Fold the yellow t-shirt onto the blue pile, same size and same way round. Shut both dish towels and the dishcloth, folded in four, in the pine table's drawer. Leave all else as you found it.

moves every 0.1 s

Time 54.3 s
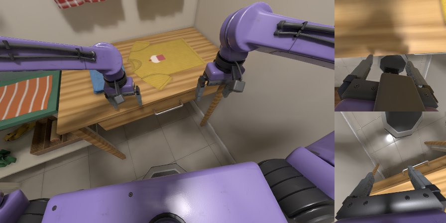C559 R543585318500600500401500485094e617537279 L460605323500600500599500515094e415514263 E492558

hold
E502490
E508465
E515431
E522400
E526383
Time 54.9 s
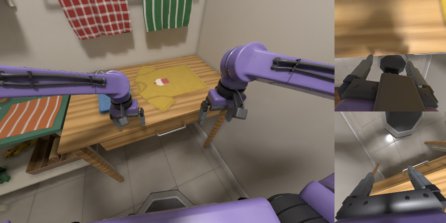C546 R547590314500600500401500490094e619541271 L464610322500600500599500510094e416518264 E494546

E525386
E520410
E512445
hold
hold
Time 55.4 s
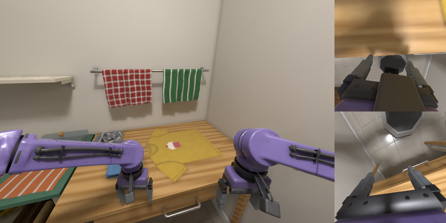C521 R555599306500600500400500499094e623550257 L473619323500600500600500501094e420528269 E500521

hold
hold
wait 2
E504500
E522503
E553509
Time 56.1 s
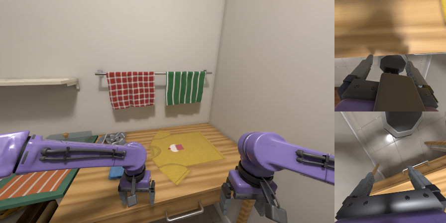C521 R558599304500600500400500503094e624551252 L477619324500600500600500496094e422528273 E502520

E588515
E618520
E634522
E635522
E620519
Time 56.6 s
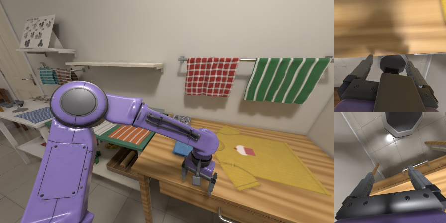C527 R593597258500600500420500560094e616548178 L538617321500600500580500440094e463526311 E537526

E590515
E554509
hold
hold
hold
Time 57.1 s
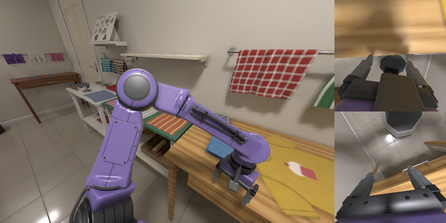C529 R598596235500600500437500578094e601547152 L560616310500600500562500422094e485525319 E552529

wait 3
R500499500 L500499500
R500497500e500497500 L500497500e500497500
R500492500e500492500 L500492500e500492500
R500486500e500486500 L500486500e500486500
R500480500e500480500 L500480500e500480500
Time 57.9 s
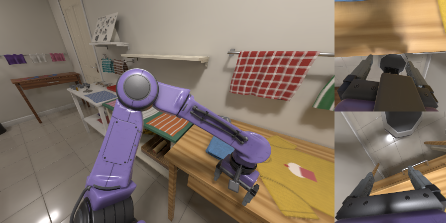C529 R598596235500600500437500578094e600548151 L560616310500600500562500422094e485526319 E552529

R500475500e500475500 L500475500e500475500
R499469500e499471500 L500469500e499472499
R499467500e499470500 L500467500e498471499
R499467500e499470500 L499467500e498471499
R500470500e499471500 L499470500e499471500
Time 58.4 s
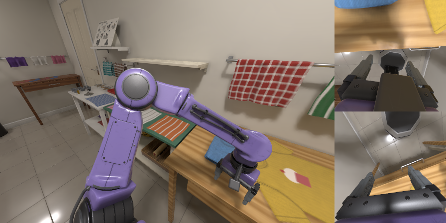C529 R598594235500600500437500578094e600548152 L560614310500600500562500422094e484526318 E552529

R500471500e500471500 L500471500e500471500
R500472500e500471500 L500472500e500471500
R500471500e500471500 L500471500e500471500
R500471500e500471500 L500471500e500471500
R500470500e500471500 L500470500e500471500
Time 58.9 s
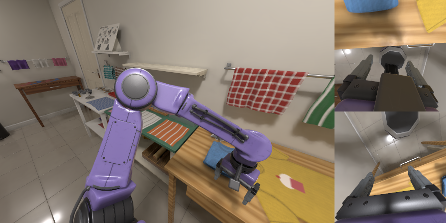C529 R598594235500600500437500578094e600548152 L560614310500600500562500422094e484526318 E552529

R500472500e500472500 L500472500e500472500
R500473500e500473500 L500473500e500473500
R500475500e500474500 L500475500e501474500
R500473500e500473500 L500473500e500473500
R500472500e500472500 L500472500e500472500
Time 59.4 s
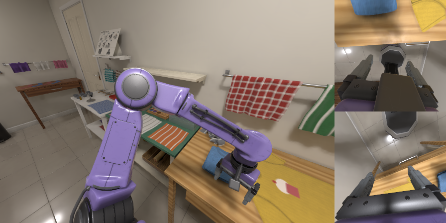C529 R598594235500600500437500578094e600548152 L560614310500600500562500422094e484526318 E552529

R500471500e500472500 L500471500e500472500
R500472500e500472500 L500472500e500472500
R500473500e500473500 L500473500e500473500
R500474500e500473500 L500474500e500473500
R500474500e500474500 L500474500e500473500
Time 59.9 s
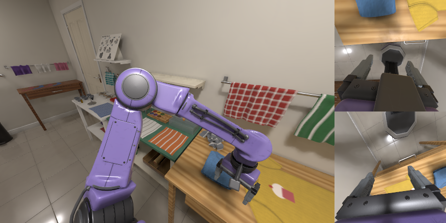C529 R598594235500600500437500578094e600548152 L560614310500600500562500422094e484526318 E552529

R500473500e500473500 L500474500e500473500
R499473500e500473500 L500473500e500473500
R499473500e500473500 L500473500e500473500
R500476500e501474500 L500475500e501474501
R500480500e502477500 L500480500e502475502
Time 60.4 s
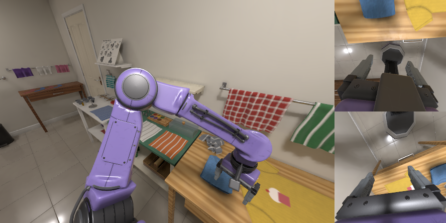C529 R598595235500600500437500578094e600548152 L560615310500600501562500422094e484526318 E552529

R500486500e502483500 L500486500e502481501
hold
hold
hold
hold
L489501506
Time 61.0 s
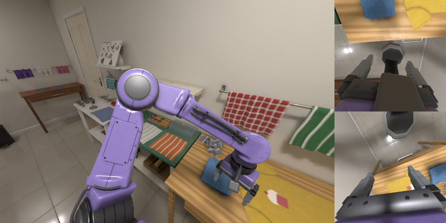C529 R598596235500600500437500578094e600547152 L560616310500600500562500422094e485525319 E552529

L479503513
L467505520
L459505525e460503514
L452507529e453506516
L448508532e447510515
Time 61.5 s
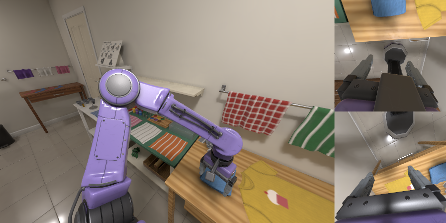C529 R598596235500600500437500578094e601547151 L546619319500600500562500422094e473526323 E552529

L444509535e442514513
L442509536e437520512
L445508532e433539523
L450508528e430571537
L455507526e432604542
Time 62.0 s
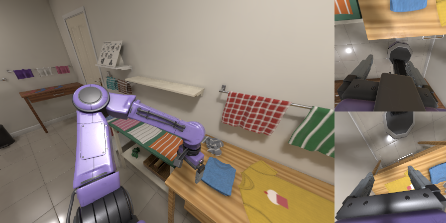C529 R598596235500600500437500578094e601548152 L524622332501600500562499422094e446538331 E552529

L458508527
L458508528501500501500
L458508529e468629500
L457507529e477603485
L457507528e478572476
